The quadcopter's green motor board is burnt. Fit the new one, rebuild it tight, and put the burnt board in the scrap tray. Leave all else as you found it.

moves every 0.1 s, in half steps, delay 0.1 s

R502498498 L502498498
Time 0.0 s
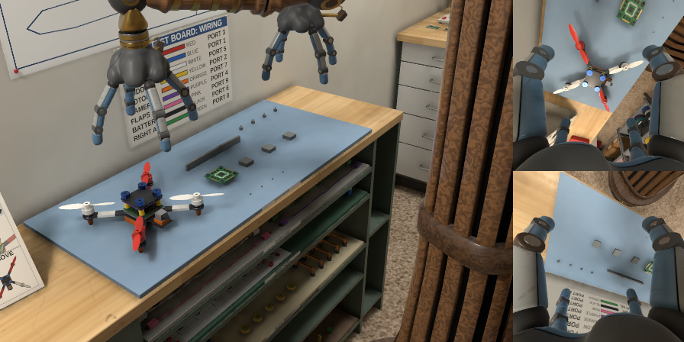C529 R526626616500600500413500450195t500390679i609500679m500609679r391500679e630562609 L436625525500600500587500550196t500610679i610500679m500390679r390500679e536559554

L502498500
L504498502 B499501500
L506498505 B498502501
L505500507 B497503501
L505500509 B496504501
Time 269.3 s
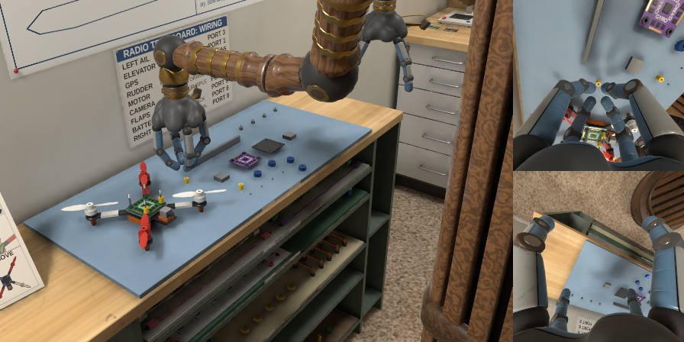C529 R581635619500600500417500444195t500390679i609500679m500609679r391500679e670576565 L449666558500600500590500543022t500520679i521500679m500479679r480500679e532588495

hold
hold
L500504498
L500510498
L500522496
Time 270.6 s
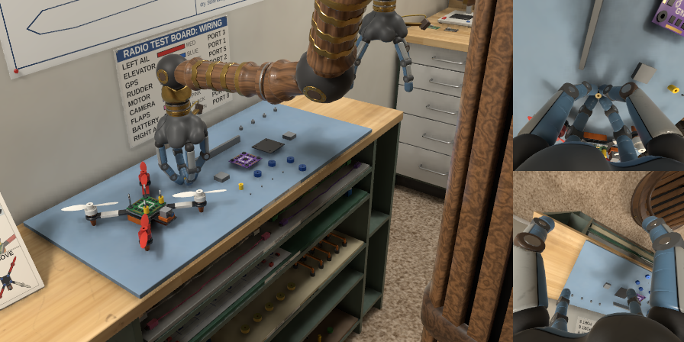C529 R581635619500600500417500444195t500390679i609500679m500609679r391500679e670576565 L449677558500600500590500543009t500514679i514500680m500485680r485500679e530588494

Lt500499500i497500499m500503499r502500499
Lt500496497i493500495m500507495r506500496
Lt500493495i488500492m500511492r511500493
Lt500491495i486499492m500513492r513500493
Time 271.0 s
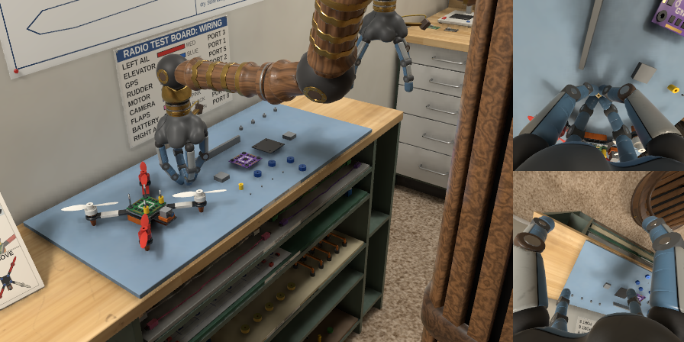C529 R581635619500600500417500444195t500390679i609500679m500609679r391500679e670576565 L449677558500600500590500543007t500513679i513501679m500487679r486500679e530588494

Lt500492495i487499493
hold
L500494498
L500490498
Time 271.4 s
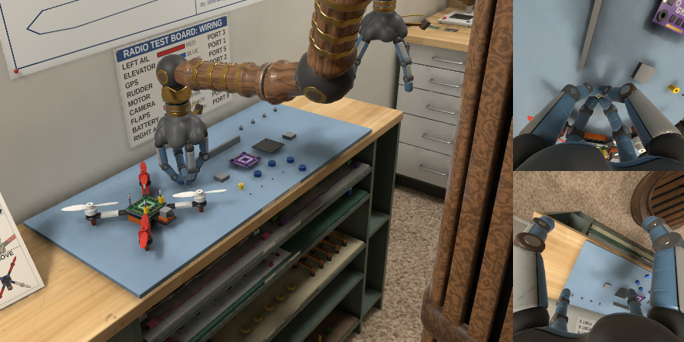C529 R581635619500600500417500444195t500390679i609500679m500609679r391500679e670576565 L449677558500600500590500543006t500513678i512500679m500487679r487500679e530588494

L500484498
L498478496500502500500
L495460489500506500500
L490442481500510500500
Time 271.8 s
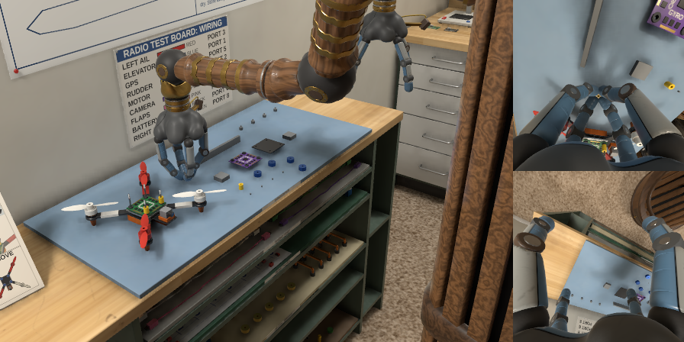C529 R581635619500600500417500444195t500390679i609500679m500609679r391500679e670576565 L449673558500600500591500542006t500513678i512500679m500487679r487500679e531588494

L475442462500518500500
L463452440500528500500
L455456425500536498500
L449458419500544498500
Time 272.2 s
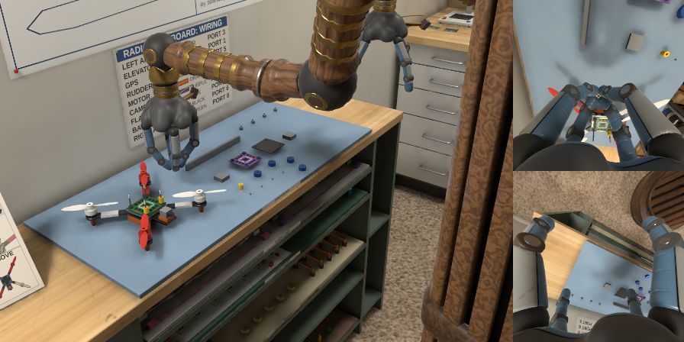C529 R581635619500600500417500444195t500390679i609500679m500609679r391500679e670576565 L441660546500600501597500522006t500513678i512500679m500487679r487500679e529592489

L446472415500548500500e466516475
L444488412498550500500
L446496415498546500500
L451500421500540500500
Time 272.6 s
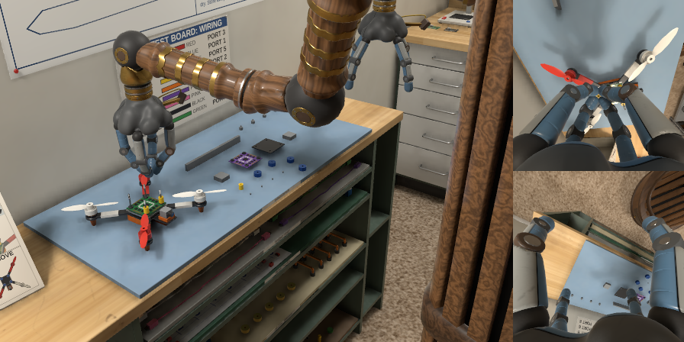C529 R581635619500600500417500444195t500390679i609500679m500609679r391500679e670576565 L431656531500600500600500490006t500513678i512500679m500487679r487500679e524595483

L460500434500532500500
L471500449500524500500
L481502468500514500500
L488504479500506500500
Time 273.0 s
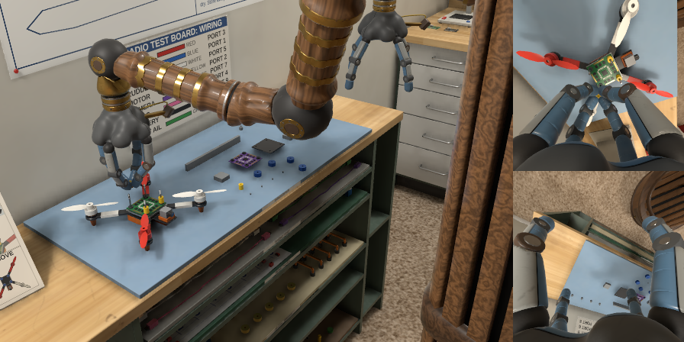C529 R581635619500600500417500444195t500390679i609500679m500609679r391500679e670576565 L423656518500600501595500468006t500513678i512500679m500487679r487500679e518598477

hold
L499500494
hold
hold
hold
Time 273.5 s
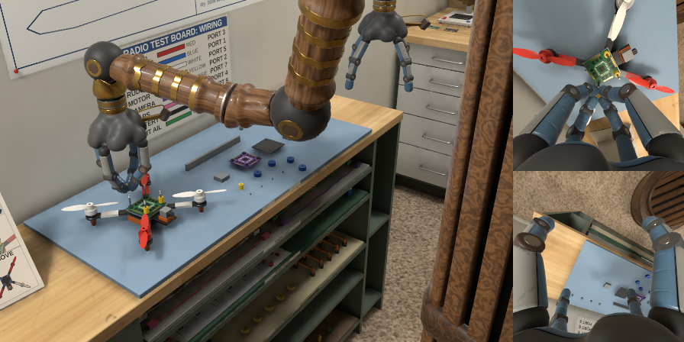C529 R581635619500600500417500444195t500390679i609500679m500609679r391500679e670576565 L422657517500600500594500467006t500513678i512500679m500487679r487500679e517599476

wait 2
L500502498i487500493m500511494r512501493
L500504498
L500508498
L500512498
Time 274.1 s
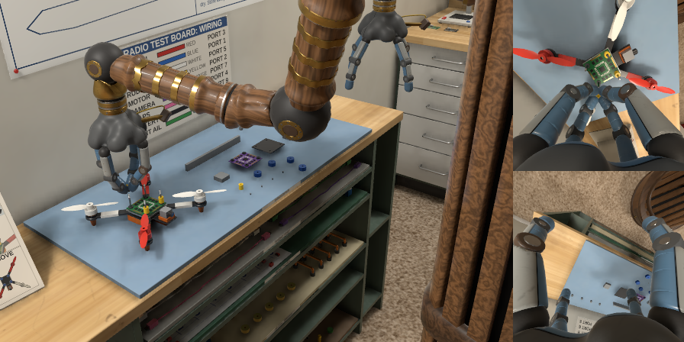C529 R581635619500600500417500444195t500390679i609500679m500609679r391500679e670576565 L422657517500600500594500467006t500513678i512501679m500487679r487500679e517599476

L500512498
L500508498
L500504498
L500502498
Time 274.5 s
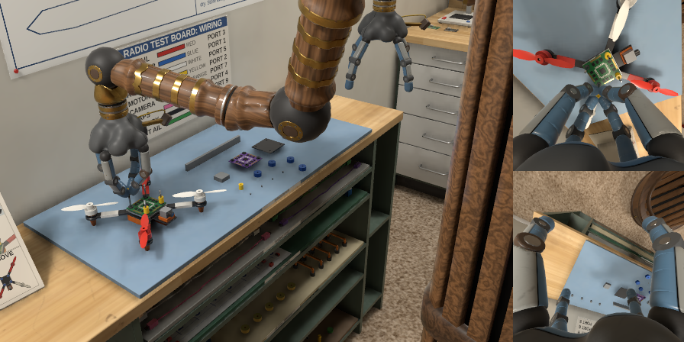C529 R581635619500600500417500444195t500390679i609500679m500609679r391500679e670576565 L422660517500600500594500467006t500513678i513501679m500487679r487500679e517599475

hold
hold
L500504496
L500508496
L500516498
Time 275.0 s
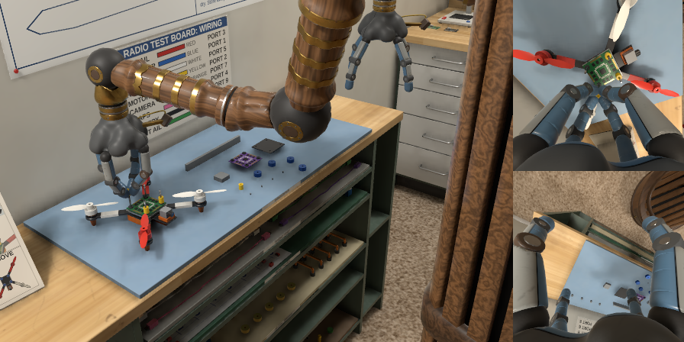C529 R581635619500600500417500444195t500390679i609500679m500609679r391500679e670576565 L422660517500600500594500467006t500513678i513501679m500487679r487500679e517599475

L500522498
L500524498
L498522498t500495497i490500494m500508496r509500495
L500518498t500498499i497500498m500503498r503500498
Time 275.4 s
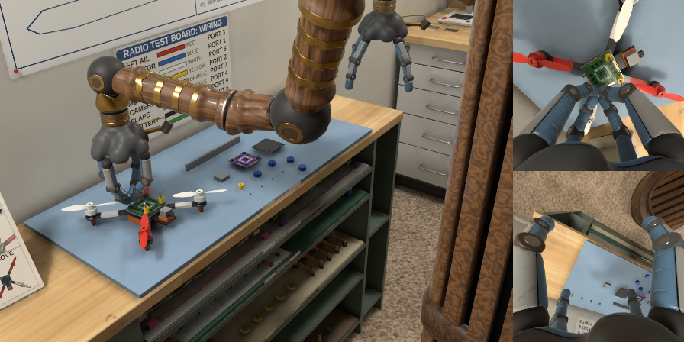C529 R581635619500600500417500444195t500390679i609500679m500609679r391500679e670576565 L422665517500600500594500467006t500513678i512501679m500487679r487500679e517599474

L500510498t500501500i501500500m500499500r499500500
Lt500501500i501500500m500499500r499500500
Lt500502500i502500500m500498500r498500500
Lt500502500i502500500m500498500r498500500
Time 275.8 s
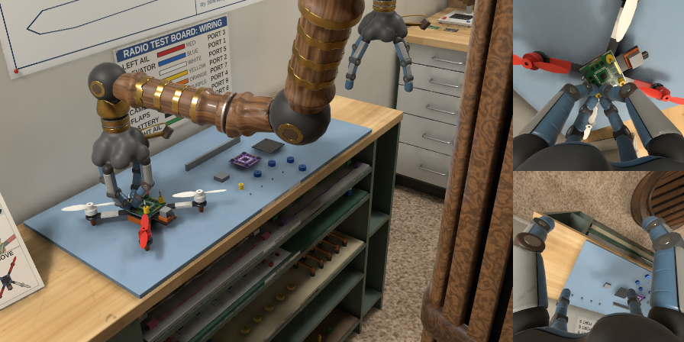C529 R581635619500600500417500444195t500390679i609500679m500609679r391500679e670576565 L422668517500600500594500467010t500514679i514501680m500485679r485500679e517599474

Lt500504500i506500500m500496500r496500500
Li505500500
L500500496
L500498496t500501500i501499500
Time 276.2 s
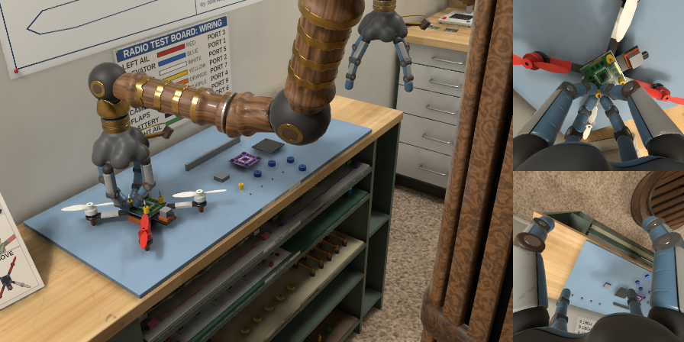C529 R581635619500600500417500444195t500390679i609500679m500609679r391500679e670576565 L422667517500600500594500467017t500518679i519501679m500482679r482500679e517599474

L500494498
L500488498
L500478498e499492514
L500468496t500502500i501500500m500498500r498500500e498490518
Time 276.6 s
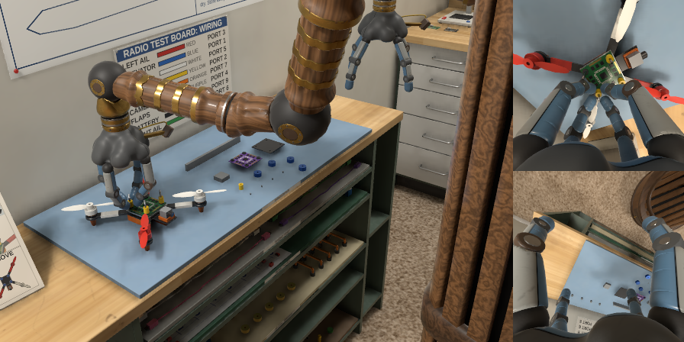C529 R581635619500600500417500444195t500390679i609500679m500609679r391500679e670576565 L422666517500600500594500467018t500519679i520500679m500481679r481500679e517599474

L500456498
L512454503500502500500
L535464515500506500500
L560478526498512500500
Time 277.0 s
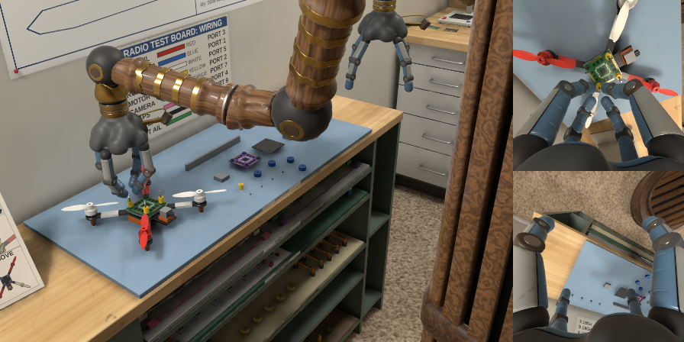C529 R581635619500600500417500444195t500390679i609500679m500609679r391500679e670576565 L424657518500600501594501466022t500521679i520500679m500479679r479500679e520599474

L577492535498518498500
L589502540500524498500
L594508545500532498500
L596510545500538498500e529512471
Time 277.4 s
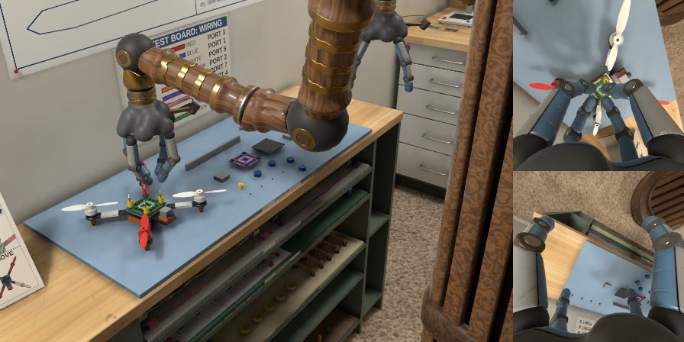C529 R581635619500600500417500444195t500390679i609500679m500609679r391500679e670576565 L441655526499600500588501452022t500521679i520500679m500479679r479500679e527603466

L596510545500542498500e526510474
L594512545500542498500e520508476
L596514545500542498500e516506481
L592516543500540498500
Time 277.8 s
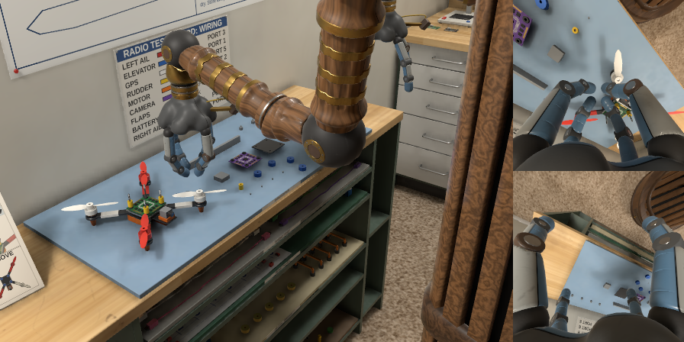C529 R581635619500600500417500444195t500390679i609500679m500609679r391500679e670576565 L460657536499600500572501430022t500521679i520500679m500479679r479500679e531605461

L585520540500536498500
L571524533502530498500
L556526525502524498500
L539524516500516498500
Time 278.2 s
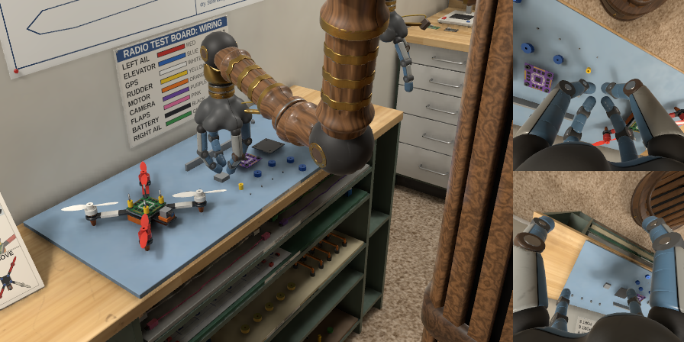C529 R581635619500600500417500444195t500390679i609500679m500609679r391500679e670576565 L478662545499600500550500414022t500521679i520500679m500479679r479500679e533606457

L521518508500508498500
L510510505502504498500
L504504500
hold
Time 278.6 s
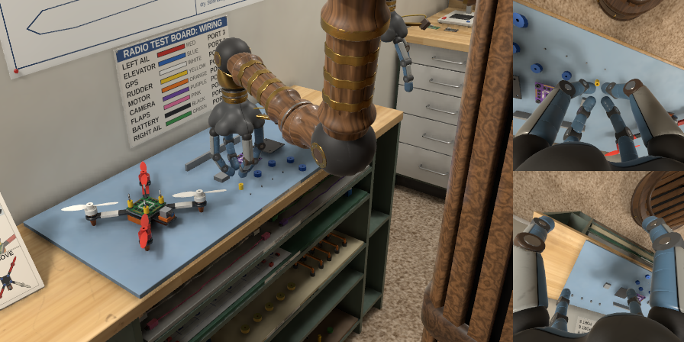C529 R581635619500600500417500444195t500390679i609500679m500609679r391500679e670576565 L484666548500600500543500410022t500521679i520500679m500479679r479500679e534606456

hold
hold
hold
L500504498
L500512498
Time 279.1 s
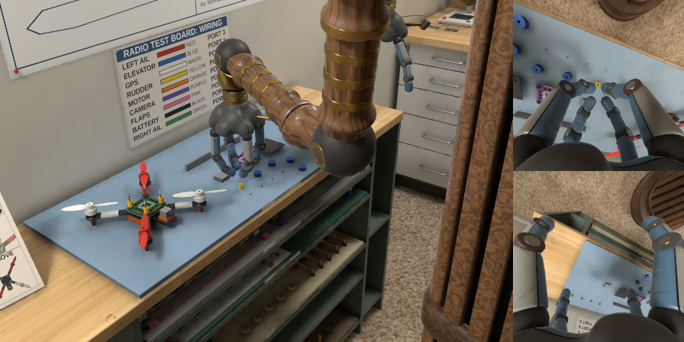C529 R581635619500600500417500444195t500390679i609500679m500609679r391500679e670576565 L484666548500600500543500410022t500521679i520500679m500479679r479500679e534606456

L500522498
L500530498
L500534498
L500534498t500497500i496500499m500504499r504500499
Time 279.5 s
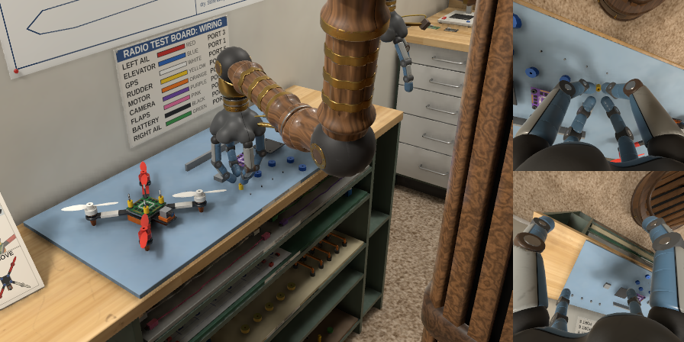C529 R581635619500600500417500444195t500390679i609500679m500609679r391500679e670576565 L484672548500600500543500410022t500521679i520500679m500479679r479500679e534606456

L500526496t500495500i494500499m500506499r506500499
L500514496t500495500m500505500r505500500
Lt500495500i495500500m500505500r505500500
L500500498t500495500i495500500m500505500r505500500
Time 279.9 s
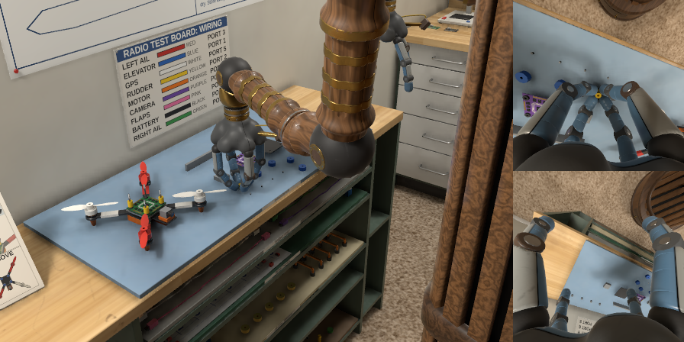C529 R581635619500600500417500444195t500390679i609500679m500609679r391500679e670576565 L485677548500600500543500410011t500515679i515500679m500484679r484500679e533606455

Lt500495500i495500500m500505500r505500500
Lt500499499i498500499m500502499r502500499
Lt500496497i494500496m500507496r507500496
Lt500493495i489500493m500511493r511500493
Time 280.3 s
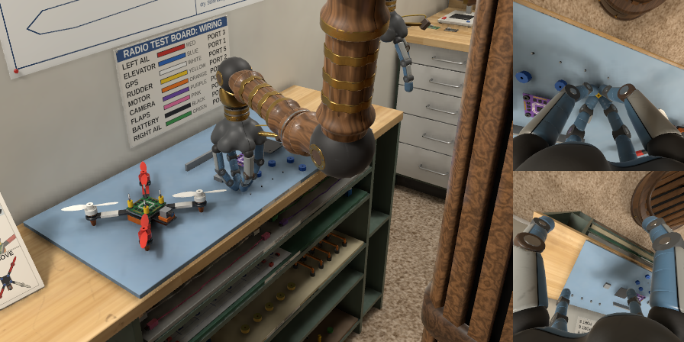C529 R581635619500600500417500444195t500390679i609500679m500609679r391500679e670576565 L485677548500600500543500410008t500514679i513500679m500486679r486500679e533606455

Lt500492495i488500492m500512492r512500492
Li489500493
Lm500511494
L498496496r511500494
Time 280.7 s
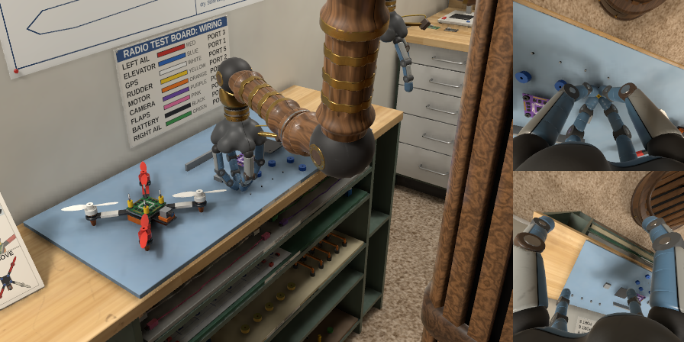C529 R581635619500600500417500444195t500390679i609500679m500609679r391500679e670576565 L484677548500600500543500410006t500513678i513500678m500487678r487500678e533606455

L498490498
L500484498
L500478496
L495460493500504500500
